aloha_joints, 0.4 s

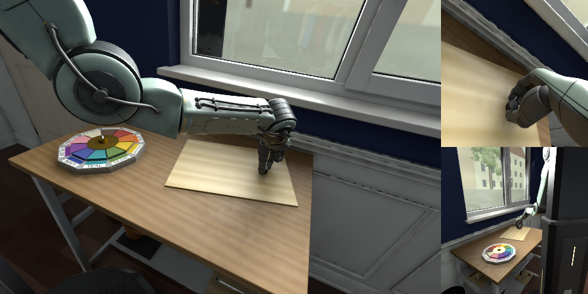R joints 0 20 63 27 -55 -49, 671 94 33, 0 -1 -100, 77 63 0, 23, tips 20 34 148, 31 76 150, 8 76 150, -14 49 72. Torso joints 779. Camera 295 -327 440, 37 76 -54, 92 -37 10
[-0.006, 0.349, 1.091, 0.472, -0.965, -0.861, 0.20, 0.020, 0.034, 0.148, 0.031, 0.076, 0.150, 0.008, 0.076, 0.150, -0.014, 0.049, 0.072, 0.779]

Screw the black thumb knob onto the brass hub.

[-0.013, 0.297, 1.319, 0.445, -1.139, -0.808, 0.07, 0.021, 0.045, 0.146, 0.030, 0.071, 0.149, 0.008, 0.071, 0.148, -0.014, 0.050, 0.068, 0.779]
